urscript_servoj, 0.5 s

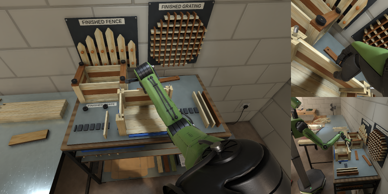R joints 29 23 90 -90 21, 588 -379 1010, -10 -11 -99, 86 -51 -3, 22, tips 16 28 124, 23 65 125, 6 65 125, -10 41 64. Torso joints 809. Base. Head -35 47. Camera 115 -46 1564, 56 -39 -73, -58 -82 0
servoj([0.5102, 0.4065, 1.5647, -1.5723, 0.3735])
rq_move(196)
set_thumb([0.016, 0.028, 0.124])
set_index([0.023, 0.065, 0.125])
set_middle([0.006, 0.065, 0.125])
set_ring([-0.010, 0.041, 0.064])
set_torso([0.809])
set_base([0.000, 0.000, 0.0000])
set_head([-0.6135, 0.8189])

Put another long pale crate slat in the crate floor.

servoj([0.5051, 0.4052, 1.5616, -1.5640, 0.3755])
rq_move(194)
set_index([0.023, 0.066, 0.125])
set_middle([0.006, 0.066, 0.125])
set_ring([-0.010, 0.041, 0.066])
set_torso([0.830])
set_base([0.000, 0.000, -0.0002])
